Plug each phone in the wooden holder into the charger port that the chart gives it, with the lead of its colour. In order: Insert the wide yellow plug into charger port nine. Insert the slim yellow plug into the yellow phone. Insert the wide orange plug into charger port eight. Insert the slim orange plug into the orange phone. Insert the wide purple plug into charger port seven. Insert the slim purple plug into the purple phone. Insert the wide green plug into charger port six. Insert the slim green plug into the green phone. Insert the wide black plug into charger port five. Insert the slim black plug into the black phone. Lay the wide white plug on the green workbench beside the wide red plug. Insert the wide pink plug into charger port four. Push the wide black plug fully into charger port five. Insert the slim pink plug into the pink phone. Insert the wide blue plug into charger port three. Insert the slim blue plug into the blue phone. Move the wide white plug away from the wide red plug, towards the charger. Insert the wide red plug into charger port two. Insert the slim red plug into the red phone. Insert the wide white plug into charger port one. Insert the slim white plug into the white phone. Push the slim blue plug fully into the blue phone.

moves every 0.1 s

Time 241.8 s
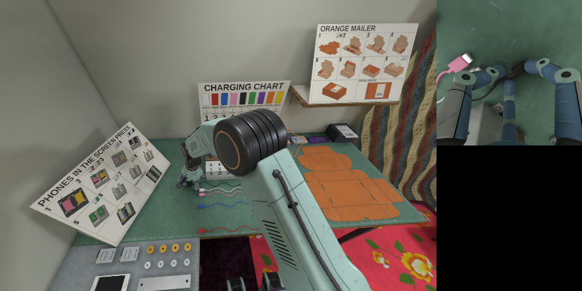C545 R469671354488599500448494585026t500484646i528517646m487508646e514549303

hold
hold
Rt500505500i502501501m503498500
Ri503501501
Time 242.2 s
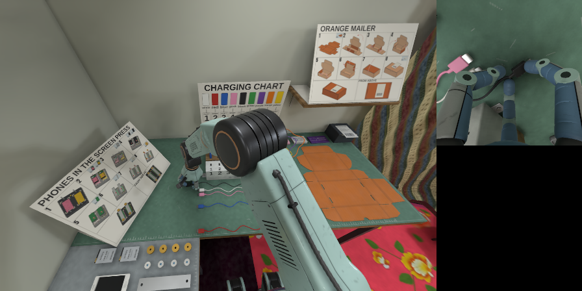C545 R469671354488599500448494585024t500487646i528517646m488507646e514549303

Rt500505500i504501501m503498500
Rt500506499m504497499
Rt500507498i504500501m505497498
Rm505497498
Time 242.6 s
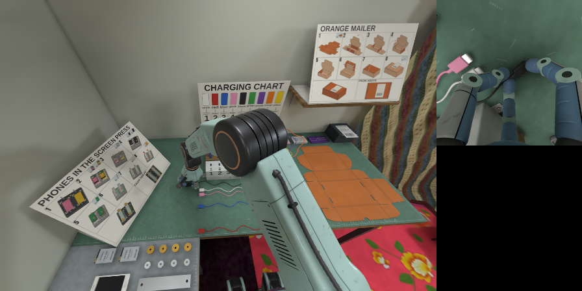C545 R469671354488599500448494585019t500492646i531517647m491505646e514549303

Ri502499501m505497498
Ri499498501m505497498
Ri497499501m505496498
Ri495499500m505496497
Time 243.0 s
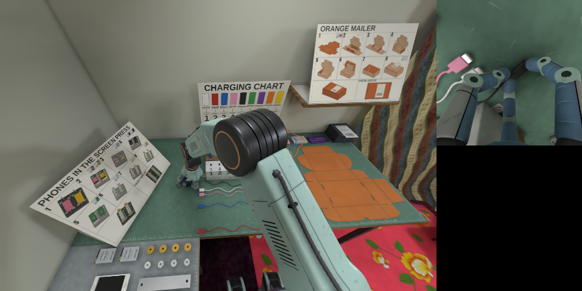C545 R469670354488599500448494585018t500493646i531517647m492505646e514549303

Ri494499499m506495496
Rt500504498
Rt500499500i497499499m501500500
R499501500t500498501i494497500m499501501
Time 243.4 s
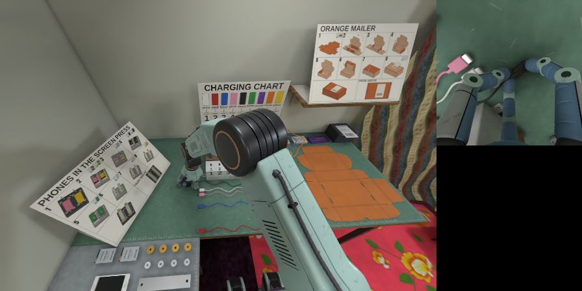C545 R469671354488599500448494585018t500493646i531517647m492505646e514549303

R498501500
R497501500
R497502500i494497499m501500499
R497502500i494497499
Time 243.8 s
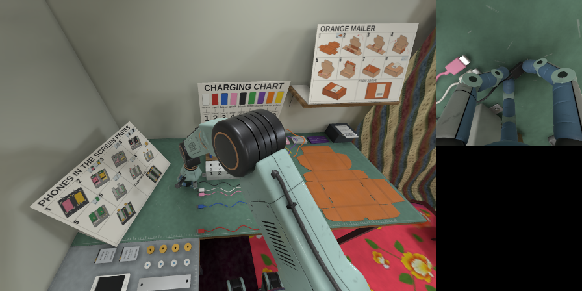C545 R468670354488599500448494585019t500490647i527515647m489506648e514549303

R498501500i494497500
R498500500i495498500
Ri495498500
R499499500i494497499
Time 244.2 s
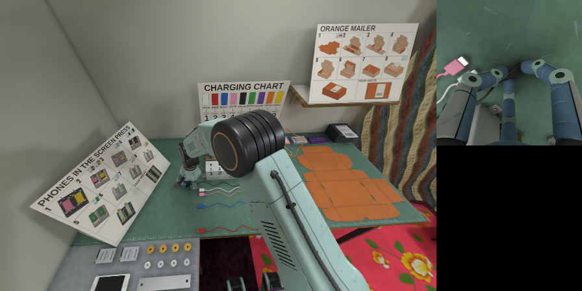C545 R467670354488599500448494585017t500490647i524513647m489506647e513549303

R499496501i494497499
R500494501i494497499
R500491500t500503499i497498499m503499499
R500492499501500496500t500507497i492495497m508496496
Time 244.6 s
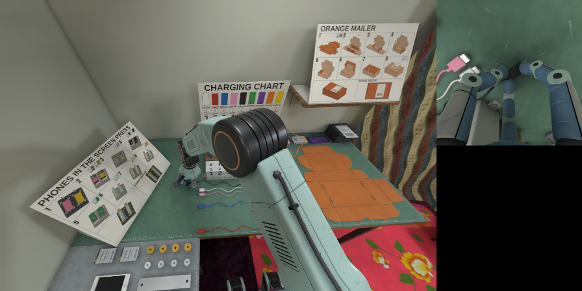C545 R467668354489599500448494585015t500490647i522513648m490506647e514548302

R501494499502499491500t500511494i486492493m513493492
R502496499502497485500t500512493i484491492m515491491
R502496499503496480500
R503495500504496478500
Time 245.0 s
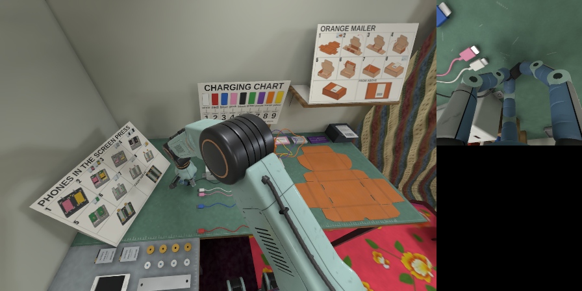C545 R469665354509600503444503583012t500493646i522513648m492505646e508550300

R503495500504496478500t500510495m513492492
R504496499504496477500
R504498499503496476500
R505499499502497476500
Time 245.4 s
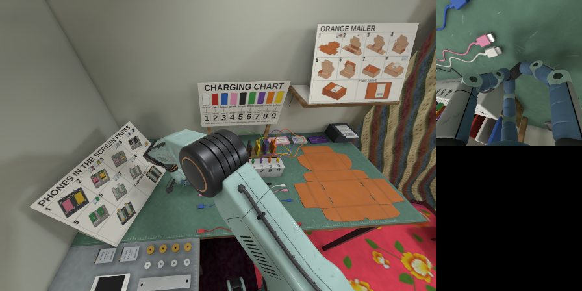C545 R472663354545589510443520580012t500492646i522513648m492505646e499558299

R505501498502497476500
R505502499502497479500
R504502499502497483500
R503502499501498489500
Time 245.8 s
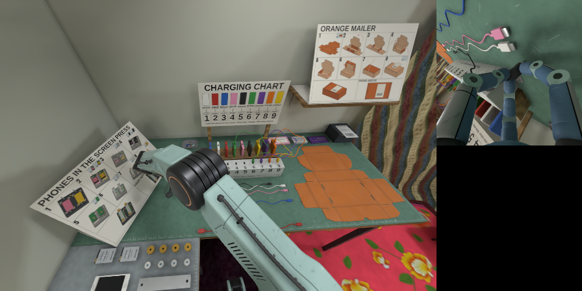C545 R474663353567573514447534578012t500493646i522513648m492505646e490571299

hold
hold
R501501500500500499500
R500503500
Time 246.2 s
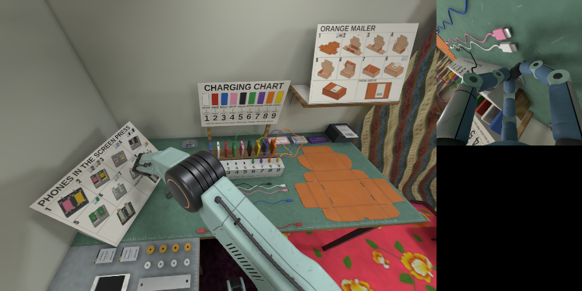C545 R475664353569571514448535578012t500493646i522513648m492505646e489573299

R500505500
R500506500
R499505500
R497504499
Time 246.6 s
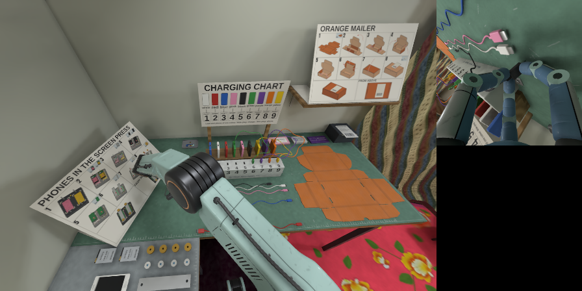C545 R474665354569571514448535578012t500492646i522513647m492505646e488575299

R495504499500500501500
R494504499499500503500
R494505499498500507500
R497504499497500515500
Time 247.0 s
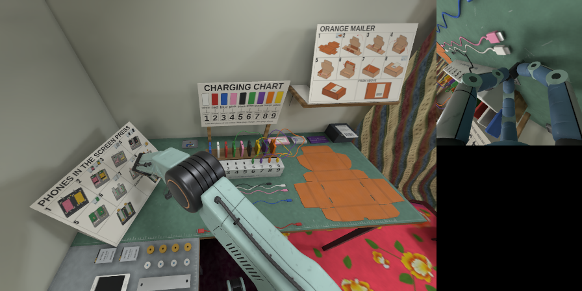C545 R472665353564575513446533577008t500492646i515509644m491504646e488574299

R499504499495500522500
R502506500494500525500
R503507500494500526500
R502507500494500526500i496497498
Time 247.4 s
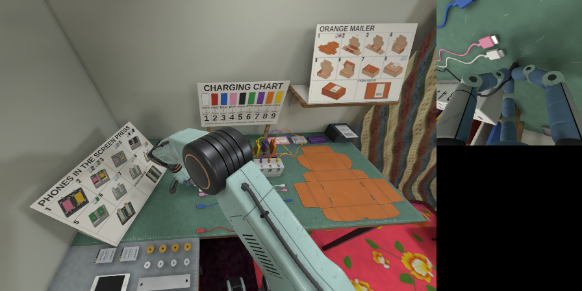C545 R472665353534594507437517575002t500494645i511507642m492503645e500557300

R501508500495500524500
R501508501497500516500
Rt500505498i497497499m508497496
R499507501499500502500t500502500i501499501m504499499
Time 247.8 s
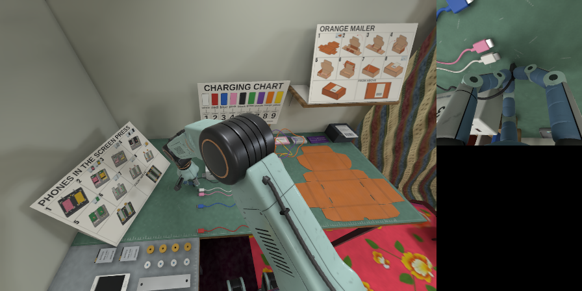C545 R473665353516599504434508575001t500495644i512508643m494503644e508550300

hold
hold
Rt500505498i497498499m506497497
Rt500506498i495497498m508496496
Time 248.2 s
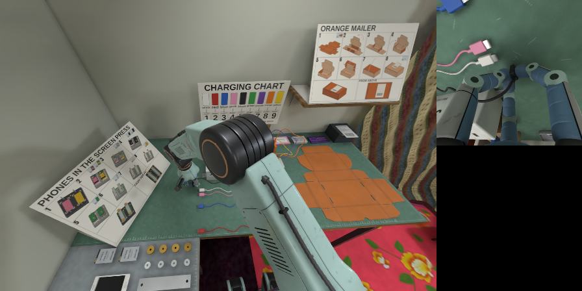C545 R473666353515599503434508575005t500494646i516509645m493504646e508550300

Rt500506497i494497497m509495495
R500502500499500502500t500507496i493496496m510494494
R501502500499500506500t500508496i491495496m511493493
R501503500498500508500t500509495m512493492
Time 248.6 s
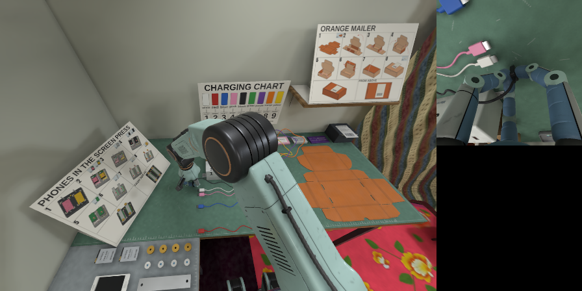C545 R473667353509600502434505575004t500495645i515509644m493504646e510549301

R501503500498500509500i491494496m513492492
R500503500498500507500
hold
R500502500500500501500
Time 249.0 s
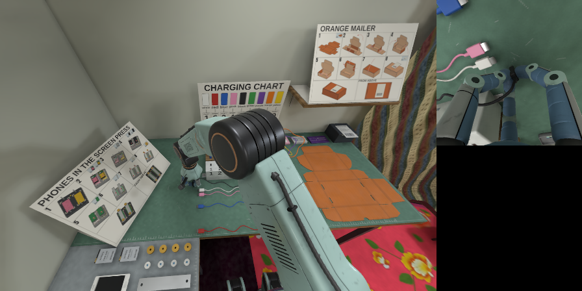C545 R473667353502600500434501575004t500495645i515509645m494504646e512548301

hold
hold
R500501500t500514492i484490491m519489487
R500498500t500515491i483489490m520488485
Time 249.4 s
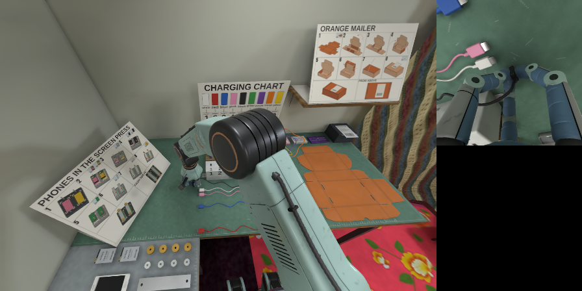C545 R473667353502600500434501575003t500495645i514509644m494504646e513548301

R500489499500501500500i483489489
R500476498500502501500t500516490i482489489m521487484
R505462498499503502500t500517490i481488488m522487483
R512450499498504503500t500518489i480488487m523486482
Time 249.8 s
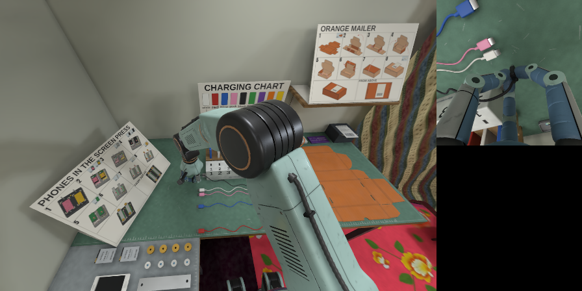C545 R474654352499600500436500577002t500496645i514509644m494504646e516542298

R518444500498505504500t500518488i479487486m524486481
R521443501497506504500t500519487i478486485m525485479
R525444501497506504500t500520487
R530447502497506504500t500521486i477485484m526484478
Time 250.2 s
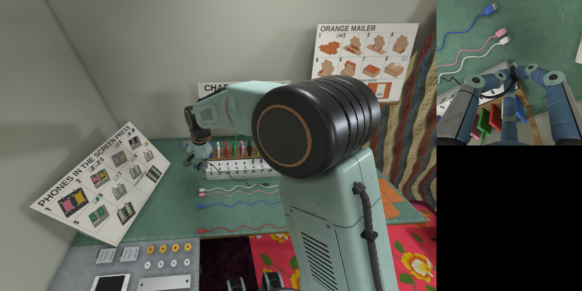C545 R484630352492600497443498582002t500496645i514509644m494504646e527529289

R535452502498504502500i476485483m527484477
R541455502498502501500t500522485i475484482m528483476
R544459501t500522484i474484481m529483474
R545461502t500523483i474484480m529482473
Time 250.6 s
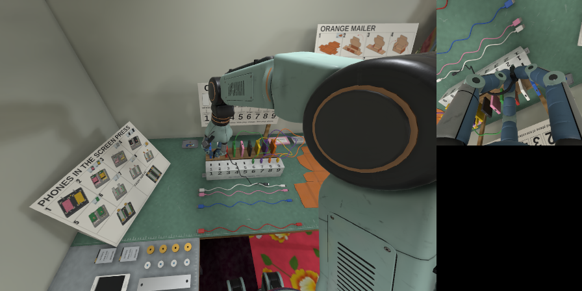C545 R502611353490599495446498584002t500496645i513509644m494504645e538521281

R547463502500500499500i473483480m530482473
R549464502
R549466501
R552468501
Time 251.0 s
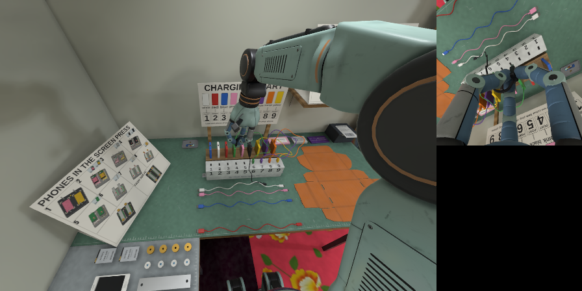C545 R520597353490599496446498584002t500496645i513509644m494504645e546516273

R550473501
R543479501
R537483501
R532486500
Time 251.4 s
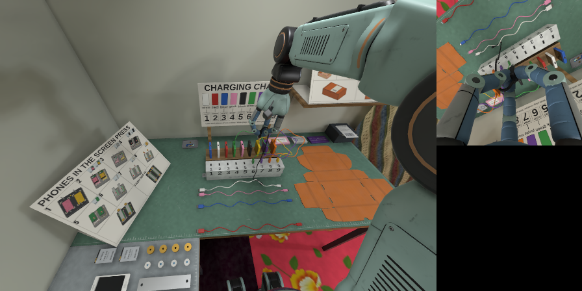C545 R541586353490599496446498584002t500496645i513509644m494504645e550515270

R525489500
R519491500
R512494501
hold
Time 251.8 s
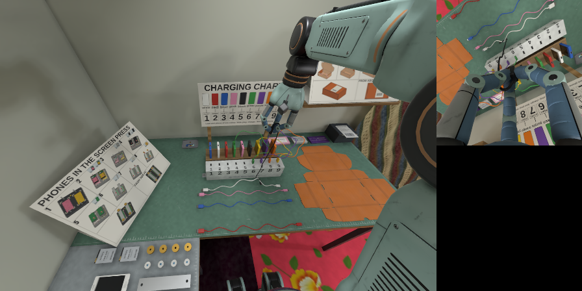C545 R548583353490599496446498584002t500496645i513509644m494504645e552515270

R501500500
hold
hold
hold
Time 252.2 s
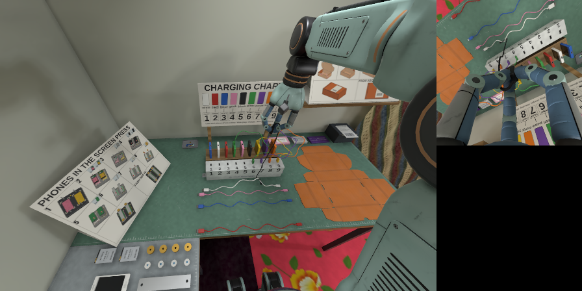C545 R548583353491599495446499584002t500496645i513509644m494504645e552515270

hold
hold
hold
R498498502500511500500
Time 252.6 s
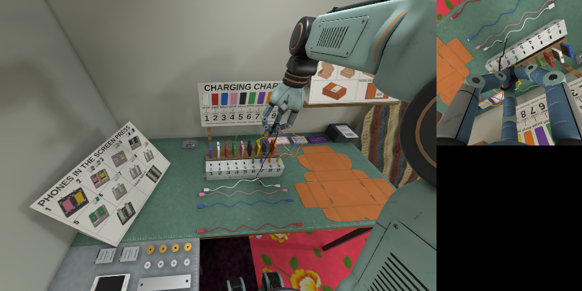C545 R548583353491599496447499585002t500496645i513509644m494504645e552515270

R497497505500523500500
R496495508500533500500
R497494510500541500500
R498493510500547500500
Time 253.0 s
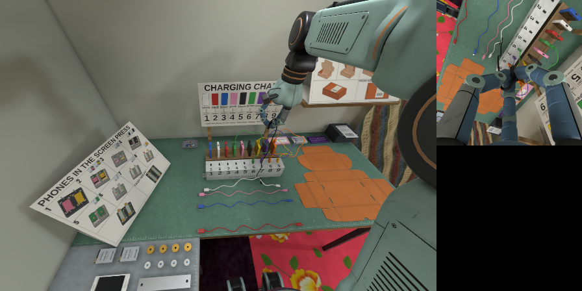C545 R547580357490600501499499600002t500496645i513509644m494504645e552515270

R499493509501550500500
R501492507501550500500
R503492506501550501500
R504493504501550501500
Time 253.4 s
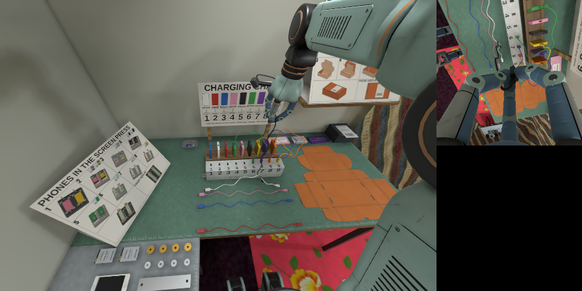C545 R547577361493599508568499573002t500496645i513509644m494504645e551514269

R504493502500547500500
R504494500500541500500
R503495499501534500500
R502497498500520500500
